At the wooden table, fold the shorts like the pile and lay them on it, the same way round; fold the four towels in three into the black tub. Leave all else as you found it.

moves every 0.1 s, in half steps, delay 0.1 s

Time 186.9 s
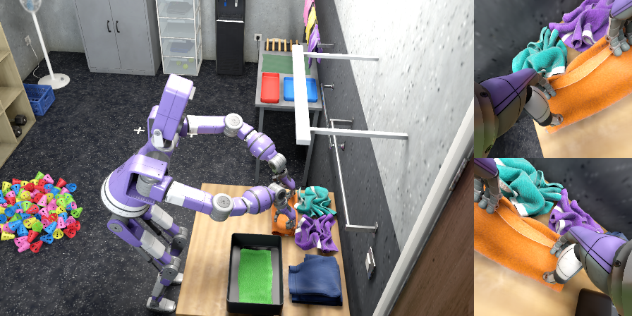C541 R565890583475597502597525492044t515517624i521576625m504577626r488577622e491825543 L570890628475597502403475508045t515483624i521424625m504423625r488423622e502809672

R501474490498500480500 L503474510498500480500
R499480494498500485500 L500480507499500487500
R499488498 L499488503500500493500
hold
hold
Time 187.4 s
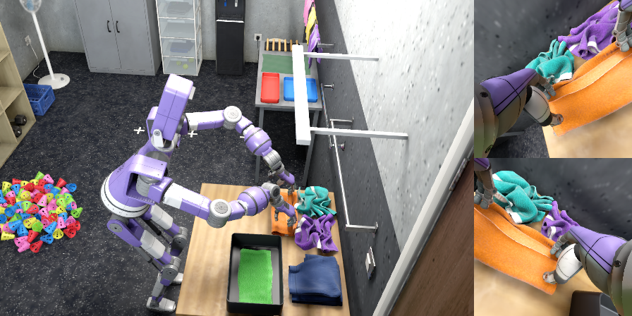C541 R566886582486599501599514492043t515517624i521576626m504576625r488577622e490824536 L570886630486599502401486508045t515483624i521423625m504423625r488423622e501804677

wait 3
L500500500
hold
Rt500502500i500498500m500499500r500498500 Lt500498500i500501500m500502500r500502500
R502502499501500497500t500507500i500492500m500493500r500493500 L502502499499500498500t500493500i500506500m500507500r500507500
R503504501500500496500t500512500i500488500m500488500r500488500 L503504498499500494500t500488500i500511500m500512500r500512500
R505510501499500491500t500511500i500487500m500488500r500488500 L505508497499500491500t500489500i500511500m500512500r500512500
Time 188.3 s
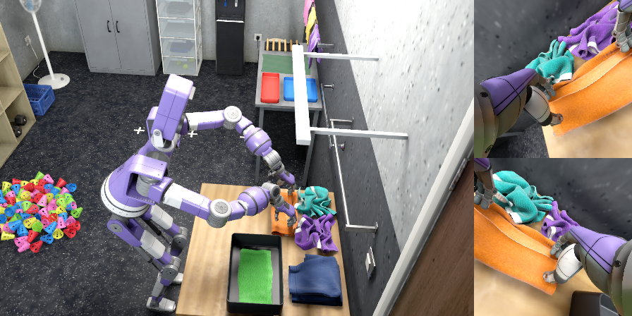C541 R566886582487599501599513492035t515521624i521571626m504572625r488573622e489824536 L571886630487599501401487508037t515479624i521427625m504428625r488427622e501804677

R508512502498500489500t500510500i500494500m500490500r500493500 L507512496498500489500t500490500i500511500
R510514501499500487500t500503500i500495500m500495500r500495500 L509516495498500489500t500498500i500504500m500505500r500506500
R511516503499500487500t500503500m500497500r500497500 L509516495499500487500t500498500i500504500m500503500
R508516502499500487500t500501499i500497499m500499500 L509516495498500485500t500497500
R509514504498500485500t501509497i500494498m500497499 L509514495498500485500t500499500i500500501e501508497
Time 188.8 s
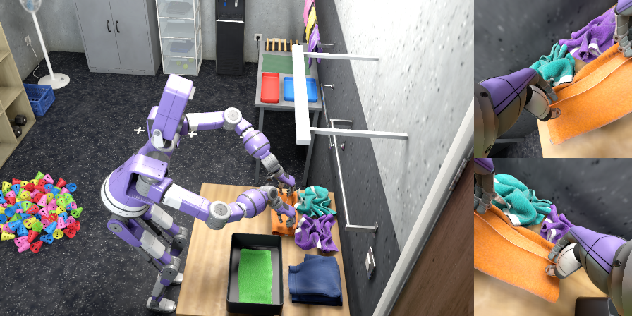C541 R569890582497600500600503492013t515532624i521560626m504560625r488561622e488827535 L573890628498600500400498508016t515469624i521439625m504439625r488439622e501807677

R511514503498500485500t500499500i500499500m500501500 L509514495499500487500t500494498i500503499m500503499
R508514502499500487500t500505499i500497499m500499499 L508512493499500487500t500499500i500501500m500501500
R507512500501500490500t501509497i500495498m500497499 L507512496498500489500t500496499i500503499m500501499
R505510501500500493500t501514495i499492497r500494500 L506508499499500491500t501490497i500506498m500502499r500505500
R504510502500500496500t501509497i500495499 L504510500t502484495i499509497m500504498r500506500
